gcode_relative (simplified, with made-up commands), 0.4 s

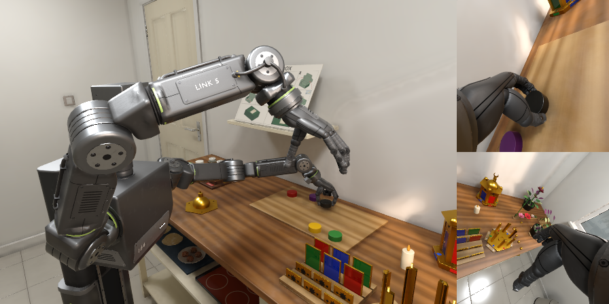R 568 -107 1299, 0 0 -100, 100 0 0, 81, tips 13 -10 103, 18 89 104, 3 90 105, -11 90 102, -24 88 86. L 620 551 900, 0 -1 -100, -98 -20 0, 41, tips 13 -12 104, 20 -66 105, 5 -66 105, -8 -34 54, -18 -33 48. Base. Camera 570 -663 1491, -28 92 -29, 96 28 -5

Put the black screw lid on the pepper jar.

T1 G91 G1 X-0.5 Y0.1 Z0.2
T2 G91 G1 X-72.0 Y29.5 Z20.5 A0.1 B-0.1 C15.2 S26.3
T2 M100 (thumb) -0.7 0.0 0.5
T2 M100 (index) -0.2 2.8 -0.3
T2 M100 (middle) 0.2 2.2 0.1
T2 M100 (ring) 0.1 0.1 -2.8
T2 M100 (little) 0.6 0.0 -1.4
